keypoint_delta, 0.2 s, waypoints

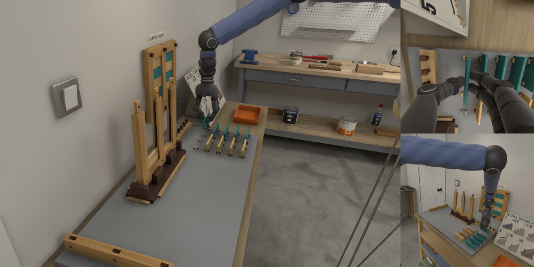R 49 530 1178, 3 100 -1, 96 -3 -28, 4, tips 0 -15 176, 15 11 178, -15 11 179. Base. Camera 637, 2 46 89, 100 -4 0

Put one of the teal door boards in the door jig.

R505460470505499498496499501t500508497i500494498m500493498 B500500500
